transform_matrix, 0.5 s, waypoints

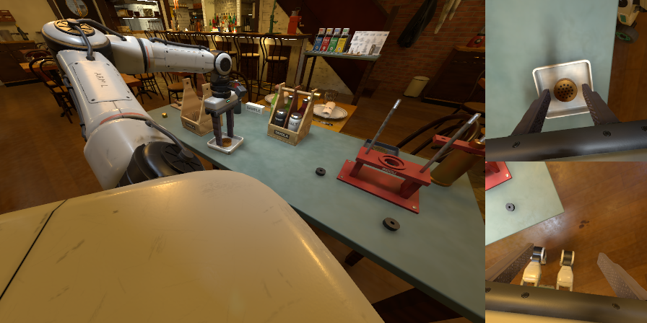R 434 -76 243, 0 0 -100, 0 -100 0, 128. L 221 623 32, 0 0 -100, -78 -63 1, 64. Base. Head 70 40. Camera 99 80 375, 26 72 -64, 94 -34 0
right matrix: 1.000 0.000 0.000 0.434 0.000 -1.000 0.000 -0.076 0.000 0.000 -1.000 0.243; gripper: 0.128
left matrix: 0.627 -0.779 -0.004 0.221 -0.779 -0.626 -0.004 0.623 0.001 0.006 -1.000 0.032; gripper: 0.064
base: 0.000 0.000 0.000
head: 1.224 0.699

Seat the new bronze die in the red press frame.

left matrix: 0.626 -0.780 -0.004 0.221 -0.780 -0.626 -0.003 0.623 0.000 0.005 -1.000 0.022; gripper: 0.024
head: 1.223 0.699
